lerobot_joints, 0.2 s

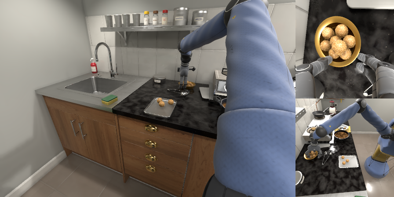R joints -28 133 -16 69 -41 37 -29, 693 -1001 43, 17 -22 -96, -62 74 -28, 73, tips 0 -48 177, 15 46 178, -15 47 178. Torso joints 415. Base. Head -43 26. Camera 121 -71 422, 66 -61 -44, -68 -73 0
{"j1.pos": -27.9, "j2.pos": 132.5, "j3.pos": -16.2, "j4.pos": 69.1, "j5.pos": -41.2, "j6.pos": 37.2, "j7.pos": -29.1, "grip.pos": 48, "thumb_x.pos": 0.0, "thumb_y.pos": -48.4, "thumb_z.pos": 176.8, "index_x.pos": 15.2, "index_y.pos": 46.5, "index_z.pos": 178.4, "middle_x.pos": -15.2, "middle_y.pos": 46.9, "middle_z.pos": 178.3, "t1.pos": 415.0, "forward.pos": 0.0, "left.pos": 0.0, "turn_left.pos": 0.0, "pan.pos": -43.0, "tilt.pos": 25.7}

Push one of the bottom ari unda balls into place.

{"j1.pos": -27.4, "j2.pos": 132.3, "j3.pos": -16.5, "j4.pos": 69.4, "j5.pos": -41.1, "j6.pos": 37.0, "j7.pos": -29.3, "grip.pos": 48, "thumb_x.pos": 0.0, "thumb_y.pos": -48.7, "thumb_z.pos": 176.8, "index_x.pos": 15.2, "index_y.pos": 46.8, "index_z.pos": 178.5, "middle_x.pos": -15.2, "middle_y.pos": 47.2, "middle_z.pos": 178.3, "t1.pos": 415.0, "forward.pos": 0.0, "left.pos": 0.0, "turn_left.pos": 0.0, "pan.pos": -42.9, "tilt.pos": 25.9}
